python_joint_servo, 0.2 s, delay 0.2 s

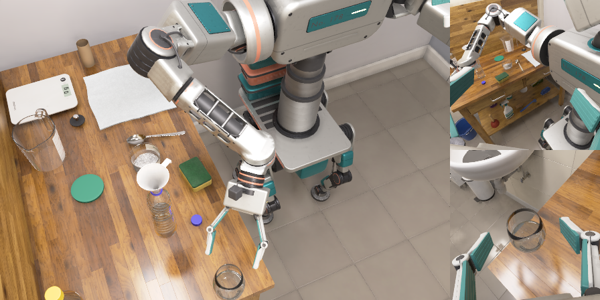R joints -33 123 22 114 -152 75 86, 632 -561 981, 59 -51 -63, -65 -76 0, 106. L joints 86 21 -23 94 -85 114 -80, 400 71 1340, -45 -84 -31, -78 54 -32, 144. Torso joints 240. Camera 1026 -745 2018, -54 23 -81, 40 92 -1
right.servo_j([-0.578, 2.155, 0.380, 1.998, -2.650, 1.309, 1.501])
right.gripper.move(0.106)
left.servo_j([1.494, 0.375, -0.403, 1.642, -1.480, 1.991, -1.397])
left.gripper.move(0.144)
torso.move(0.240)

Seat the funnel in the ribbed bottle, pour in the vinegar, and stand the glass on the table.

right.servo_j([-0.644, 2.158, 0.394, 1.962, -2.676, 1.277, 1.536])
right.gripper.move(0.098)
